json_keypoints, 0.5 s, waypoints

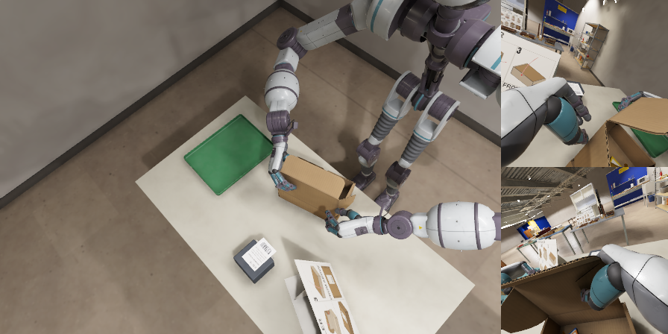R 647 -80 974, -2 82 -57, 100 4 2, 7, tips 17 47 150, 30 72 153, 6 75 154. L 641 104 977, -8 -81 -59, -99 10 0, 17, tips 7 -27 154, 30 -64 155, 6 -66 155. Base. Camera 1093 351 2291, -25 -41 -88, -74 67 -10
{"right": {"points": [649.4, -178.2, 1042.1, 633.4, -80.2, 973.4, 660.0, -79.1, 973.9], "thumb": [16.5, 46.8, 149.9], "index": [30.2, 72.1, 153.1], "middle": [5.9, 75.4, 154.3]}, "left": {"points": [651.1, 200.5, 1047.5, 622.8, 105.8, 977.1, 659.8, 102.0, 977.0], "thumb": [7.3, -27.4, 154.3], "index": [29.9, -64.3, 155.1], "middle": [6.0, -65.8, 154.8]}, "base": [0.0, 0.0, 0.000]}

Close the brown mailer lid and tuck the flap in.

{"right": {"points": [647.3, -170.0, 1039.4, 634.0, -71.5, 971.5, 654.0, -70.6, 971.8], "thumb": [22.5, 54.6, 148.1], "index": [29.9, 64.5, 150.4], "middle": [6.3, 68.6, 151.9]}, "left": {"points": [649.9, 190.7, 1044.8, 632.9, 93.6, 975.7, 652.8, 92.0, 975.8], "thumb": [21.7, -58.2, 149.5], "index": [29.9, -58.2, 152.1], "middle": [6.0, -60.8, 152.7]}}
